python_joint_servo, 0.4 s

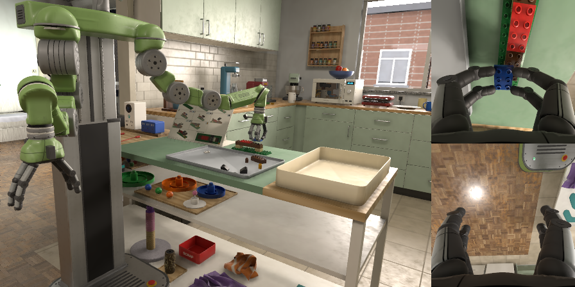R joints 36 -38 89 67 109 161 -17, 353 -393 97, 0 0 -100, 0 100 0, 126, tips 18 -74 147, 18 74 147, -18 74 147, -18 -74 147. L joints 66 42 24 36 133 130 -17, 318 730 69, -1 -2 -100, -10 99 -2, 25, tips 18 21 130, 18 -20 130, -18 -20 130, -18 21 130. Torso joints 666. Base. Camera 1162 -743 407, -59 78 -21, 79 61 3
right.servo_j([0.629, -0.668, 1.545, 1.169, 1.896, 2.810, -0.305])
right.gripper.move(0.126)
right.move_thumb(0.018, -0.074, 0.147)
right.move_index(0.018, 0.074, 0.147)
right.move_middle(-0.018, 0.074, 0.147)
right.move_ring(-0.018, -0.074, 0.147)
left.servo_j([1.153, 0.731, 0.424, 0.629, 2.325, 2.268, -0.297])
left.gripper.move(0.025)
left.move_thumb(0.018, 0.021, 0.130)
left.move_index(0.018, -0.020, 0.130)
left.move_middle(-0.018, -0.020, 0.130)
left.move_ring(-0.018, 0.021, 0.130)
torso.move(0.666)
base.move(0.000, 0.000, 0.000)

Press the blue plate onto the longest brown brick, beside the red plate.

right.servo_j([0.629, -0.667, 1.544, 1.169, 1.895, 2.809, -0.304])
left.servo_j([1.172, 0.831, 0.311, 0.575, 2.403, 2.137, -0.320])
left.gripper.move(0.011)
left.move_thumb(0.018, 0.012, 0.126)
left.move_index(0.018, -0.007, 0.124)
left.move_middle(-0.018, -0.007, 0.124)
left.move_ring(-0.018, 0.008, 0.124)
